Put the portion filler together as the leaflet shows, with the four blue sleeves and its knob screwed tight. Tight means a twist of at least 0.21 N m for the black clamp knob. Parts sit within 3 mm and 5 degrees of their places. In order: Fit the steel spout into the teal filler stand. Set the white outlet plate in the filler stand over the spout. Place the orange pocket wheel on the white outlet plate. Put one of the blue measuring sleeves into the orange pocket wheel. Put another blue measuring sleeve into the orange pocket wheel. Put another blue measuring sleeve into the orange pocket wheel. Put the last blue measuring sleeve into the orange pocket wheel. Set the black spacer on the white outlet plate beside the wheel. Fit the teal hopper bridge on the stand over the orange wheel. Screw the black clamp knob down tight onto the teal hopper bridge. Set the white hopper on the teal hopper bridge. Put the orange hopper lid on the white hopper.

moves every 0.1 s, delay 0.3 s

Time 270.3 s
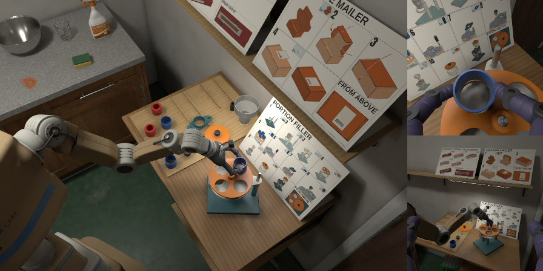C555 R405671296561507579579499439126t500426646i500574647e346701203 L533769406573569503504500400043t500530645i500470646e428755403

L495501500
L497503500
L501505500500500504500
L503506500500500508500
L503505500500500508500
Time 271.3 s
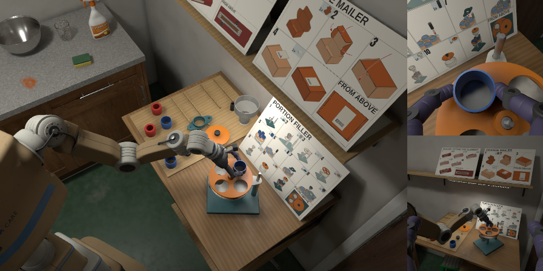C555 R405671296561507579579499439126t500426646i500574647e346701203 L534775406566575503505500400043t500530645i500470646e431752403

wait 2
Lt500486496i500522494
Lt500501500i500501500
Lt500502500i500498500
Lt500504500i500496500
L499498500t500510500i500491500
L499496500t500511500i500490500
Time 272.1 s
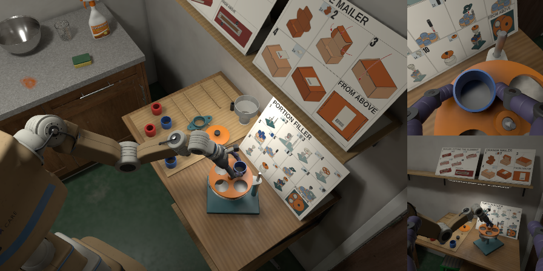C555 R405671296561507579579499439126t500426646i500574647e346701203 L534776406565576503505500400046t500531646i500468646e431752403

L498490500t500507500i500493500
L496484501i500498500
L489475505500497501500
L479468509500494502500
L466472515499491503500
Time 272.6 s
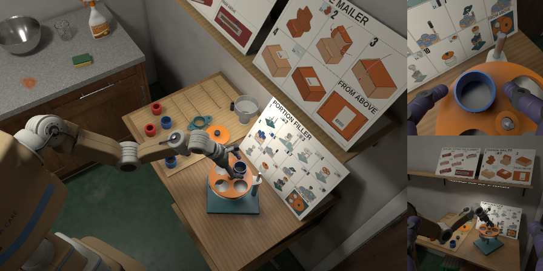C555 R405671296561507579579499439126t500426646i500574647e346701203 L534774406565576503505500400067t500542646i500459646e432751403

L455481519499488504500
L449491520499487505500
L448501518499487506500
L447510517499488506500e475517502
L448515516499489506500e472517500
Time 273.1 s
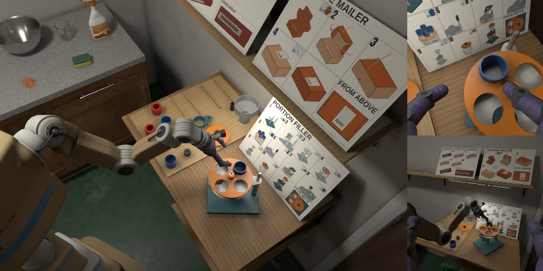C555 R405671296561507579579499439126t500426646i500574647e346701203 L518762413561579511519500402066t500542646i500459647e429754401

L448519518499489505500e468518500
L450522518499490504500e464517502
L453528518499491503500
L457532517499492502500
L460537516500493502500
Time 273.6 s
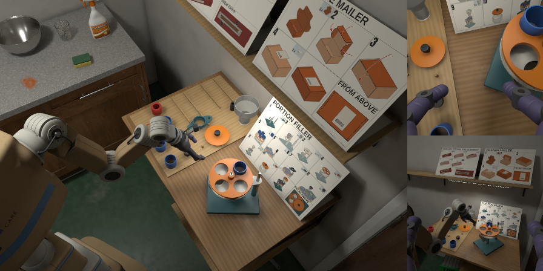C555 R405671296561507579579499439126t500426646i500574647e346701203 L492769423551583521538500408066t500542646i500459647e414764401

L463539515500494501500
L467538514500495500500
L470535513500495500500
L477527509501496500500
L485516506500497500500
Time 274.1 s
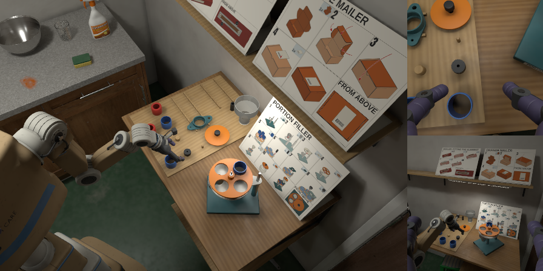C555 R405671296561507579579499439126t500426646i500574647e346701203 L471788431546585526549500413066t500542646i500459647e390771400

L492507504
hold
L499499500
L499499500
L499500500
